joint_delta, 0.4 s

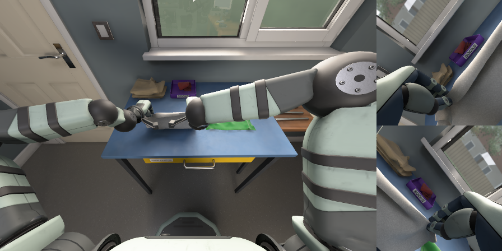R joints 135 6 60 111 63 28 10, 549 -7 949, 42 3 -91, 90 6 42, 0, tips 13 33 105, 17 42 105, 4 43 105, -11 38 102. L joints 124 47 64 122 53 38 -26, 560 176 925, 42 -3 -91, -91 5 -42, 0, tips 13 -31 105, 18 -43 106, 4 -44 106, -11 -38 102. Torso joints 597. Base. Head 0 49. Camera 132 1 1327, 66 0 -75, 0 -100 0

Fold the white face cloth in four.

R473480439428431639451500t501516494i499490496m500496498r500500500 L444508463427243607290500t501484494i498510496m500505498r500500500 B500500500
